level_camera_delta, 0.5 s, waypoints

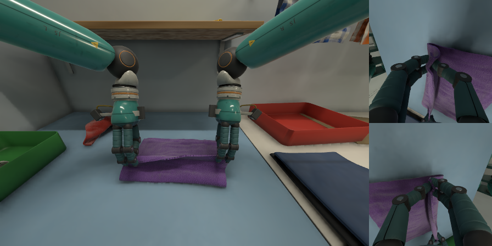R 101 234 245, -6 92 -38, 0 -38 -92, 0, tips 0 -8 146, 12 4 147, -12 5 148. L -136 233 234, 4 93 -38, -2 38 93, 1, tips 0 11 146, 12 -8 146, -12 -7 147. Base. Head 0 29. Camera 289, 0 48 88, 100 0 0

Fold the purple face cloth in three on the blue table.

R500482478514500500501t500511495i500493497m500489495 L499487482513500500499t500492497i500504499m500507497 B500500500 E500500
